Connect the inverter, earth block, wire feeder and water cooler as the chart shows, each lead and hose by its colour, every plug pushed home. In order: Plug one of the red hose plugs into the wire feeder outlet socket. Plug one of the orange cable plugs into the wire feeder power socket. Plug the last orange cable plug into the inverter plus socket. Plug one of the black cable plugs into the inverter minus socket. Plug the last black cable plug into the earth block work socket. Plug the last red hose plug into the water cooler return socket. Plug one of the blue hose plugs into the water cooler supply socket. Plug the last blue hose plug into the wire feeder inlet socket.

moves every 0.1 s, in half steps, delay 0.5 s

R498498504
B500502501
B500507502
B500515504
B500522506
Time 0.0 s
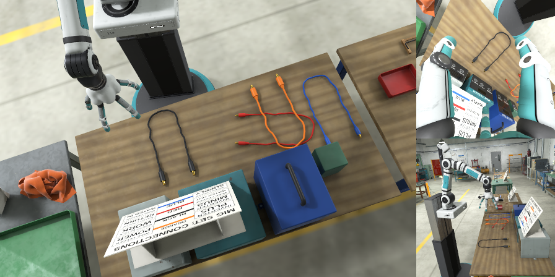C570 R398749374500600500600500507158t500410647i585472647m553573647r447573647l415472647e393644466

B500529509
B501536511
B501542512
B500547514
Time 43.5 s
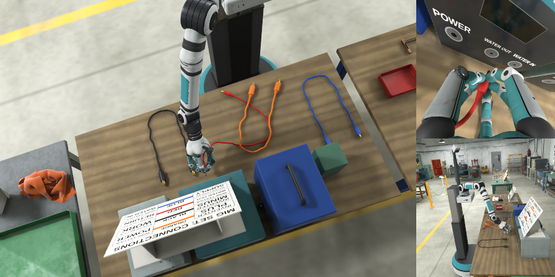C570 R461849338518566427404528502013t500485642i514496642m507510642r492514643l484493643e472718428

Rt500503499i491502495m495496497r503489494l512510491
Rt499500500i496501497m498499499r501492496l508509494
R501498502500498500500
hold
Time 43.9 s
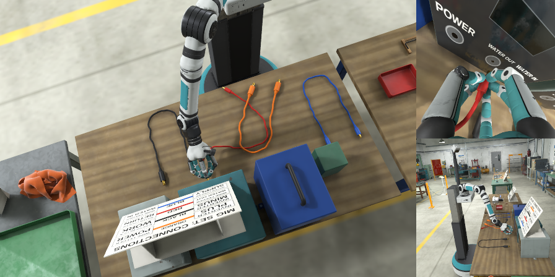C570 R462852333521561423403525493013t500485642i514496642m507510642r492514643l484493643e472726428

R501498497498498501500
R503496490496498499500
R506496487494496500500t500502499i495501497l509509493
R506496487494496500500i494501497m497498499r501491496l510509493
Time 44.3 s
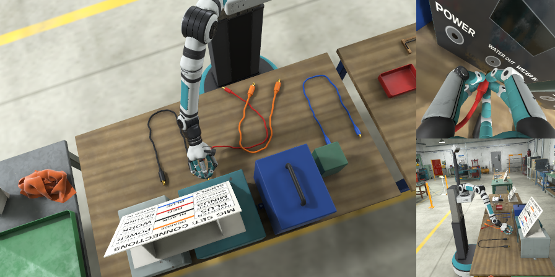C570 R462852333522560423404525493014t500485643i514495642m508511642r492515643l483493643e472726428

R504498488m497497498
R504496488r502490495
R505496490t500502499i493502496l511510492
R504498494t500503499m496496498
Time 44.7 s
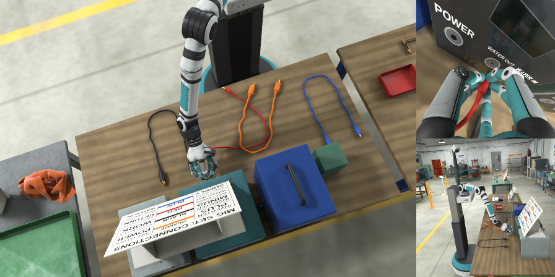C570 R463852331523558422404525490014t500485643i514495642m508511642r492515643l483493643e472728428

R504498494i492502496r503489495
R504496494i492502495m496496497r503489494l512510491
R504496494t500503498
R504498494
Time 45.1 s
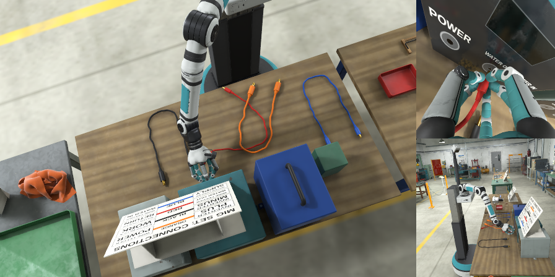C570 R464852328524557422404525489014t500485643i514495642m508511642r492515643l483493643e473730427

R504498492
R503496490i492502495m495495497r503488494l513510491
R504496492t500504498i490503494m495494496r504487493l514511490
R504496492
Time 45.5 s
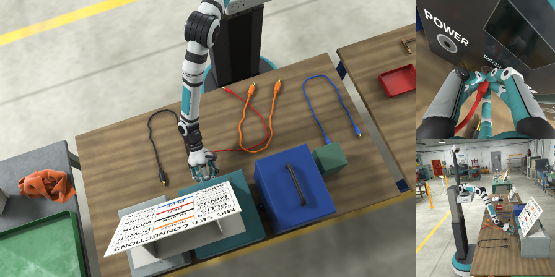C570 R464852327524557422404525489014t500485643i514495642m507510642r492515643l483493643e474731427

R504496492
R504496492
Ri491503494
R501496497l515511489
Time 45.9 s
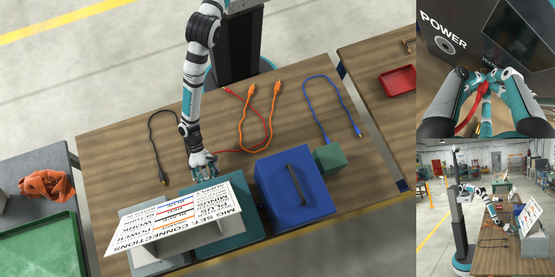C570 R465852325524557422404525489013t500485642i513496642m507510642r492515643l483493643e474732427

hold
hold
Rt500502499i494502497m497496498r503492496l509507494
Rt500501500i499500500m499499500r501498500l502501500
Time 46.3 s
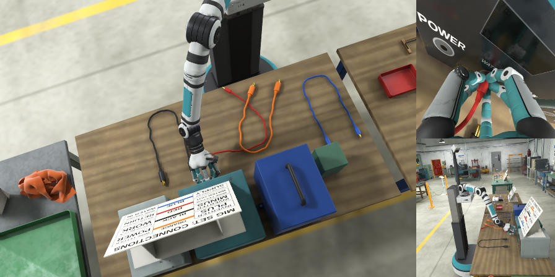C570 R465852325524557422404525489013t500486642i513496642m507511642r492515643l483493643e474732426

Rt500499500i501500500m500501500r500501500l499500500
Rm501501500
Rt500499500i502499500r499500499
Rt500499500l500501499
Ri503499501
hold
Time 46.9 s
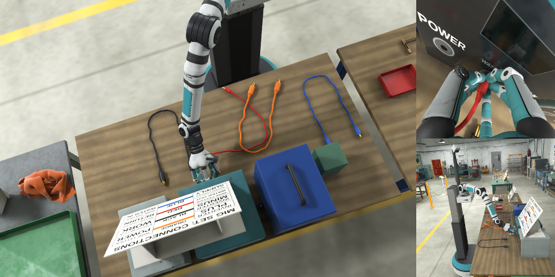C570 R465852325524557422404525489014t500485643i513496642m507511642r491515644l482492644e474732426

R501496502497500499500i504499502
R500498506490500497500l501501499
R499498509486500497500i505498502
R498498511483500495500i503499501l502501499
R498496513482500496500i499500500
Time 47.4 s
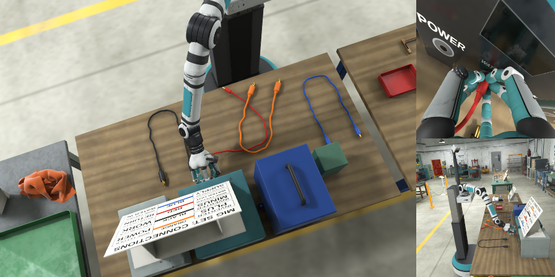C570 R465852324524557421404525489017t500484643i513496641m508512642r490516644l481492644e474732426

R498496513482500496500
R500498511485502495500
Rl502502499
hold
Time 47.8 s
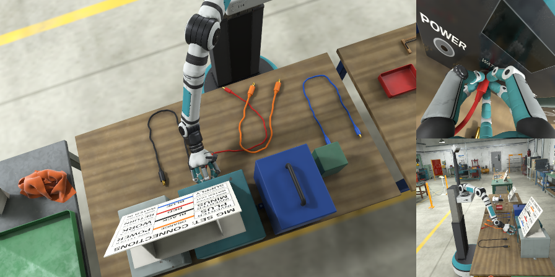C570 R465852325526549417405527486017t500484643i517495643m508512642r490516643l481492643e473735427

R501496502498500501500
hold
hold
hold
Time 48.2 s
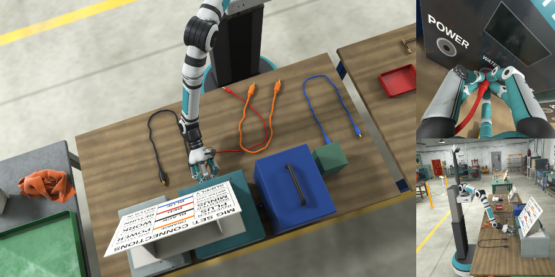C570 R464851327526540412405529485017t500484643i515495642m508512642r490516644l481492643e472738428

Rr501499500
R501496504l503502500
Rr501499499l503502499
hold
hold
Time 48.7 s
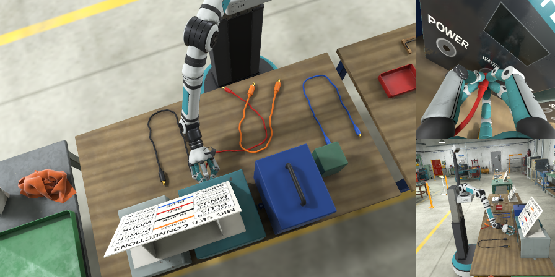C570 R464851327526539412405528484017t500484643i515495642m508512642r490516644l481492643e472739428

Rt500495504i505498504m504505505r495503503l495500503
Rt500497504i503499504m503503505r495504503
Rt500499504m502502504
Rt500503501i498501501m498497501
Rt500505500i496501500m497496500l499500500
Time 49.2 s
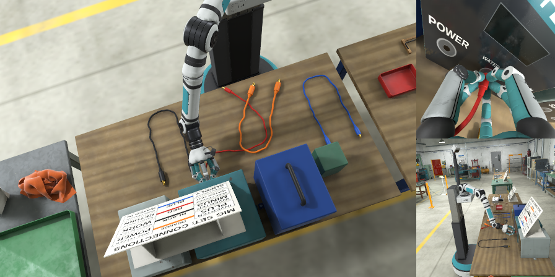C570 R464851327526539412405528484017t500484643i515495642m508512642r491517643l482493644e472738428

Rt500506500i496502500m497495500
Rt500505500i496502500m497495500
Rt500505500i496502500m497495500
Rt500500499i495501500
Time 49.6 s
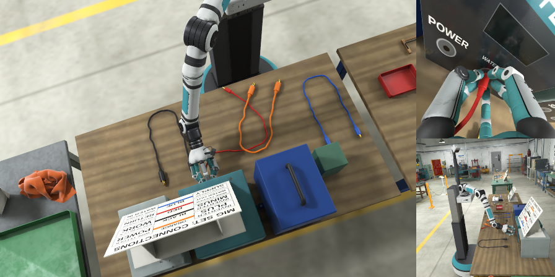C570 R464851327526539412405528484025t500481647i518494646m511515647r486520646l477493647e471738428

Ri495501500m499499499
Ri495501500
R503498501i494502499
Rt500503499i496502498m497495497r501498499l503501499
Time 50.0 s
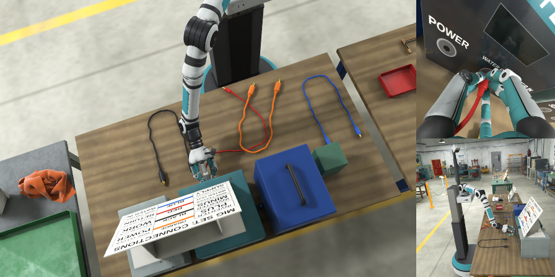C570 R465851327526539412405528484018t500486648i514496647m508510648r486520646l476493647e472738428

Rt500508496i489504492m492488492r506491495l511503495
Rt500513493i482506487m488482487r510485491l518506491
Rt500514491i480507484m487480484r511485490l519506489
Ri481507486m487481485r508488492l517506490
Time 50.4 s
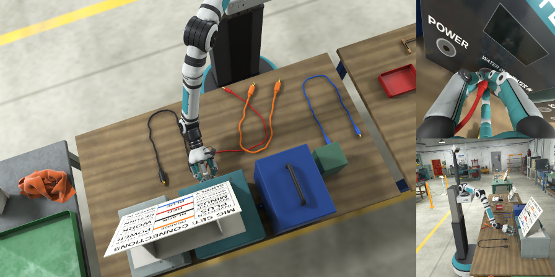C570 R464851327526539412405528484019t500485647i510496648m507511648r486520646l476493647e472738428

R501498504503498501500
R501498502505496502500i482506487
Rm488481485
R502498499
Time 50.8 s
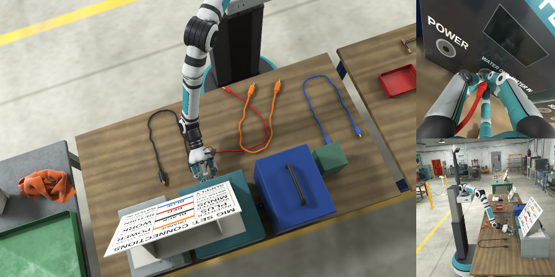C570 R465851327526539412405528484012t500488646i508497646m505509646r489516644l480493645e472738428

R503498497
R504498494
R504498488t500512493i483506488m489480486
R507498483
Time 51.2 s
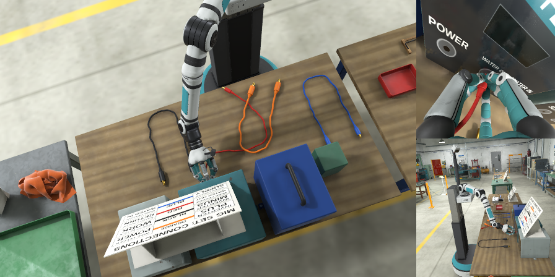C570 R464851326527541413405528483011t500488645i508497646m505509646r489516644l480493645e471738428

R508500480
R508500480m490480486l517508490
hold
R505500490i482506487m488481486r508488492l517507490
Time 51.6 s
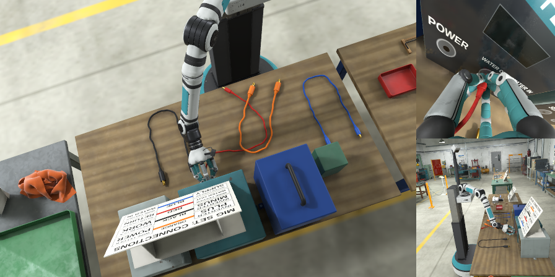C570 R464851326527541413405528483011t500488645i507497645m505509646r489516644l480493645e472738428

R504500499
R502500506
R501500508
R500500511
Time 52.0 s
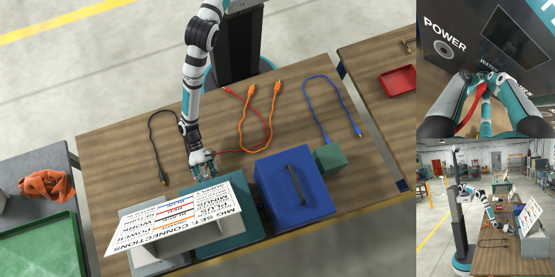C570 R465851325527541413405528484011t500489645i507497645m505509646r490516643l480493645e472739428

hold
hold
Rt500511494i484505490m490484488r506489494l515506492
Rt500505498i493502496m495493496r503495498l506503497
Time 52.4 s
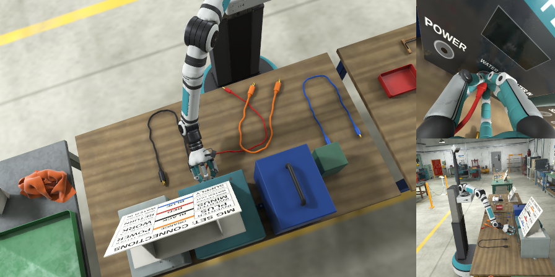C570 R465850325527541413405528483011t500488645i507497645m505509646r490516643l480492645e472738428

Rt500500499i500500499m500501500r500501500l500500499
Rt500500499i500500499l499500500
R501500508t500499499i500500499m500500499r499500499
R500500506i500500499m500500499r499500499l499500500
Rt500498500i501499500m500501499r498501500l498500500
Rt500493500i507498499m503505498r495506500l494499500
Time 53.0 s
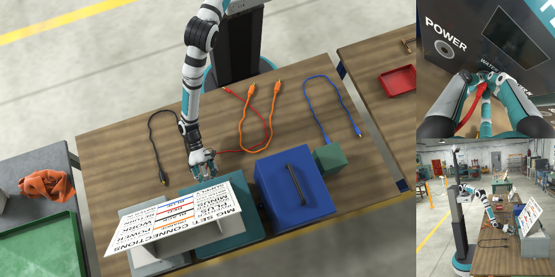C570 R465850325527541413405528483012t500488646i508497646m505509647r490516644l480492646e472738428

Rt500489501i514495500m508510499r493508502l492498501
Rt500491501i514496500m509510499
Ri509497501m506506501r496504502l497500501
Ri503499501
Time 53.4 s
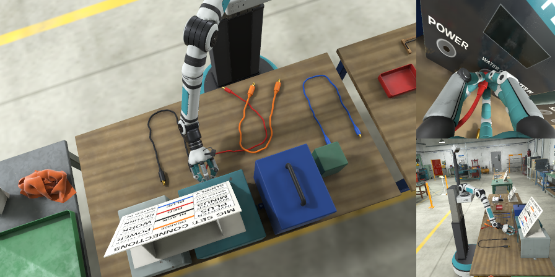C570 R465851326527541413405528483016t500486645i511496646m507511647r489517644l479492646e472738428

Rm500500501r500500501l501501500
Rr501499501l502501500
Rr501498500l503501500
R499496509r502497500l503501500
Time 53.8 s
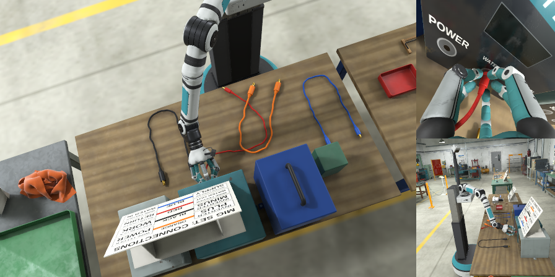C570 R465851326527541413405528483036t500475646i522493646m514520646r483525645l472490646e472738428

R497494520l503501500
R493492532r502497500
R490488542r502497500
R487478552
R484464557
R484454557
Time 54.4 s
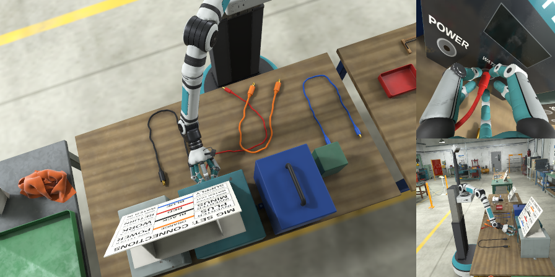C570 R464851327527541413405528483037t500475647i524492646m515520647r483523646l474492647e471737428

R484448557
R486448550
R490454542
R495470527
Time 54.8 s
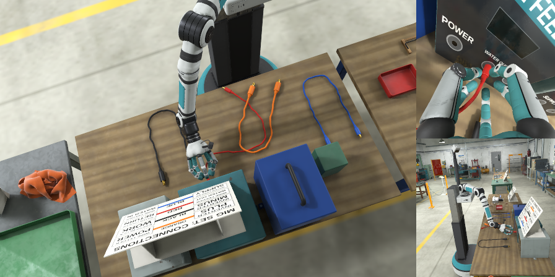C570 R461847337527541413405528484035t500475647i524492646m515520647r485521646l476492647e466728431

hold
hold
R501498502
R501496504t500499500i501500500m501501500r499501500l499500500
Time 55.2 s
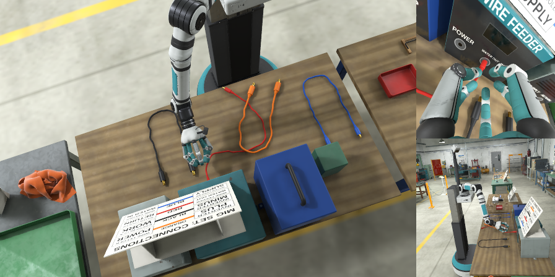C570 R458837348527541413405527484034t500475647i524492646m515520647r486520646l476492647e462716435

R505496515507506491500t500495500i505499500m503504500r497504500l496499500
R510498528519512481500t500492500i508498500m505506500r495507500l492498500
R513498536523516477500t500492500i508497500m505507500r495507500l492497500
R515496535525516476500l494498500
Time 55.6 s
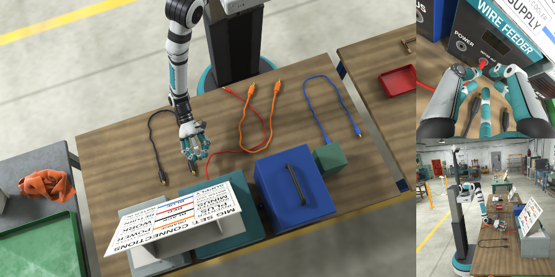C570 R457835350527541413405528483034t500475647i524492646m515520647r486520646l476492647e462714435

R515496535526518478500
R513498536524518479500
R514498538524518479500
R514498538524520479500
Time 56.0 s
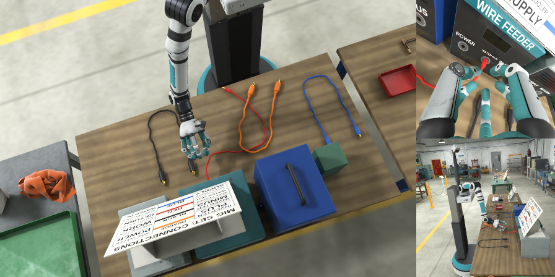C570 R458835354526546415408537492045t500469647i529491646m518524647r482524646l471491647e463709436

R516498539524522479500
R514498540523522481500
R514496540523522481500
R514498540523522481500
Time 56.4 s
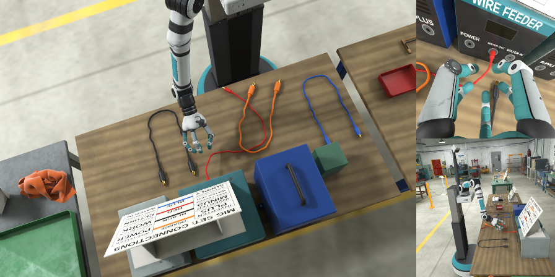C570 R461835361524558422416552513053t500466647i533489646m520528647r480528646l467489647e465701438

R514500540524524483500
R514498540524524483500
R517498541524524483500
R515498541522526486500
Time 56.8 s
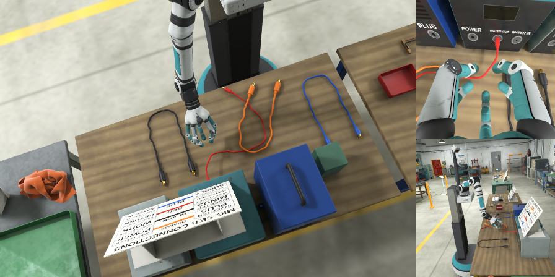C570 R464836370521568430428560536053t500466647i533489646m520528647r480528646l467489647e467695439

R515498541523528487500
R514498540523528487500
R514498540523528487500
R516500543521528488500
